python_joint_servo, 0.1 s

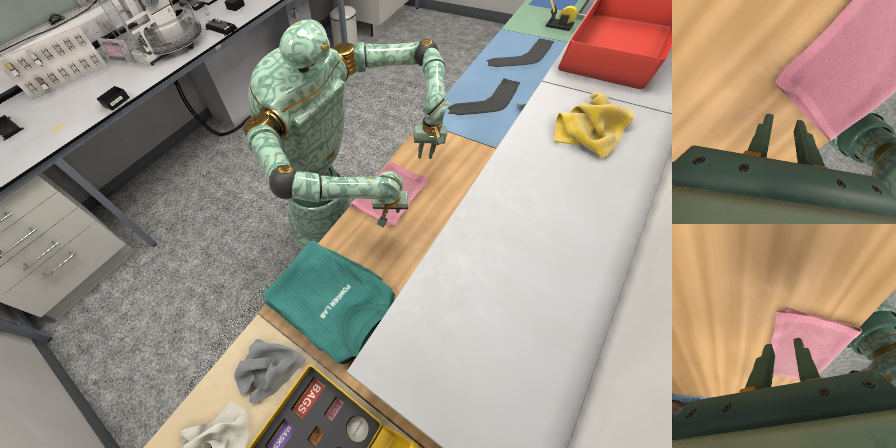R joints 115 35 -113 82 -82 83 75, 564 -161 119, -11 31 -94, -88 -48 -6, 28. L joints 105 35 -97 95 126 -96 31, 530 139 103, -3 -11 -99, -84 -53 8, 30. Torso joints 246. Base. Camera 909 -750 1054, -42 38 -82, 79 60 -12
right.servo_j([2.008, 0.607, -1.970, 1.423, -1.425, 1.442, 1.306])
right.gripper.move(0.028)
left.servo_j([1.834, 0.603, -1.695, 1.655, 2.198, -1.676, 0.536])
left.gripper.move(0.030)
torso.move(0.246)
base.move(0.000, 0.000, 0.000)

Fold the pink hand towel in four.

right.servo_j([2.061, 0.591, -1.982, 1.474, -1.487, 1.432, 1.272])
left.servo_j([1.878, 0.655, -1.716, 1.757, 2.160, -1.650, 0.683])
